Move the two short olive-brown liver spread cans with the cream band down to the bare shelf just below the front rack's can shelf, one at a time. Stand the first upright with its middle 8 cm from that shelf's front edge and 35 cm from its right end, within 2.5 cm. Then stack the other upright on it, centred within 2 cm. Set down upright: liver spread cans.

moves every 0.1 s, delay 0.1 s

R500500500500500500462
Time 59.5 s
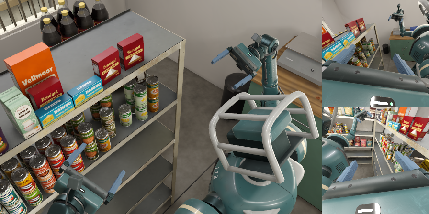C547 R556684456420519444440469574110e622745485 L465670359536517592581544460110e463730287

R495502499500502500500
R487504497499505500500
R476508494497509499500
R466512492496514499500
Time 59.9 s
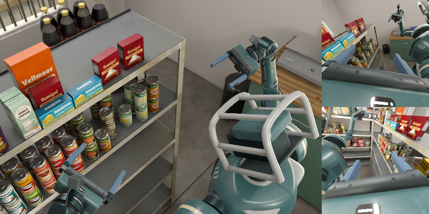C547 R552685455417519448444470577084e622746485 L465670359536517592581544460110e463730287

R461515491496516499500
R459515490496517499500
R457516490496518499500e496491504
R457516490496518499500e485489506
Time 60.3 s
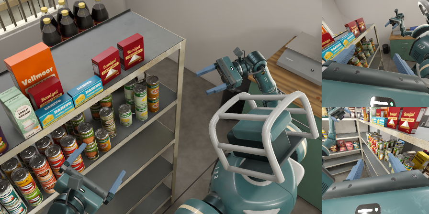C547 R537691451408518465461475589072e624745485 L465670359536517592581544460110e463730287

R457516490495518499500e472488507
R458516490495518499500e460492507
R458516490495518499500e447495504
R458516490496518499500e439497499
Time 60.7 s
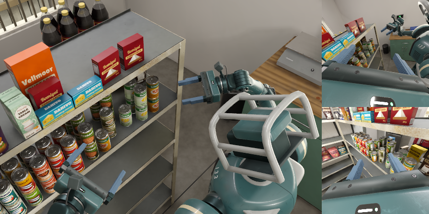C547 R516699447402519492489482598072e613741487 L465670359536517592581544460110e463730287

R458516490496518499500
R458516490495519499500
R459517490495519499500
R460517490496518498500
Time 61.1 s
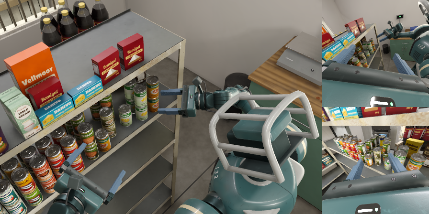C547 R498706442404520518516489598072e586740485 L465670359536517592581544460110e463730287

R462516490496518498500e450488478
R465514491496518499500e459477481
R471512494496518499500e466473482
R478511497495517499500e471473481
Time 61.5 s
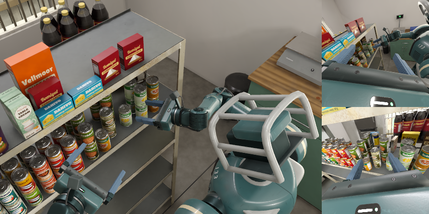C547 R482713439412524542541494591072e564735476 L465670359536517592581544460110e463730286

R481509498496515499500e477477484
R481508499497512499500e480479483
R474511501497510499500e484478484
R463515505497510499500e483475482
